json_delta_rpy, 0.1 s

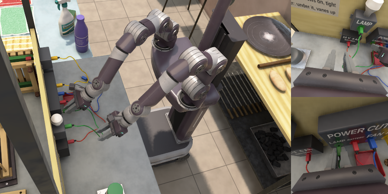R 629 63 108, 71 0 -71, -1 -100 0, 13. L 523 274 199, 71 -2 -71, -2 -100 1, 27. Base. Camera 669 806 1324, -29 -49 -82, -94 31 14

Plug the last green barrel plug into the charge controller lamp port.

{"right": {"grip": 0.00}, "left": {"position": {"x": -0.3, "y": 0.1, "z": 0.1}}}
